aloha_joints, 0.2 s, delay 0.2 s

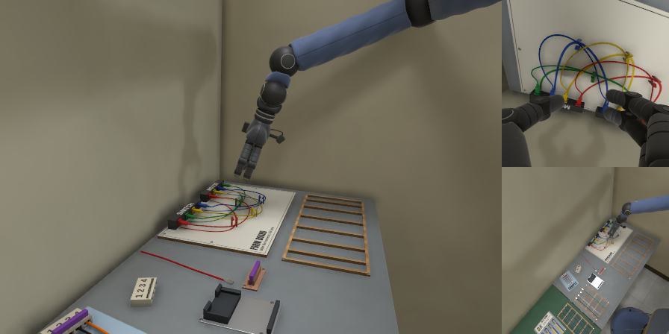R joints 87 84 -111 99 -48 -12 8, 658 -736 130, 32 -6 -94, -3 100 -8, 61, tips 0 -44 169, 15 40 169, -15 40 169. Torso joints 861. Base. Camera 538 330 446, 9 -96 -27, -99 -10 4
[1.524, 1.473, -1.944, 1.722, -0.843, -0.208, 0.143, 0.40, 0.000, -0.044, 0.169, 0.015, 0.040, 0.169, -0.015, 0.040, 0.169, 0.861, 0.000, 0.000, 0.000]

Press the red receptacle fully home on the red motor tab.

[1.429, 1.726, -1.991, 1.983, -0.360, -0.363, 0.109, 0.40, 0.000, -0.042, 0.167, 0.015, 0.040, 0.169, -0.015, 0.040, 0.169, 0.861, 0.000, 0.000, 0.000]
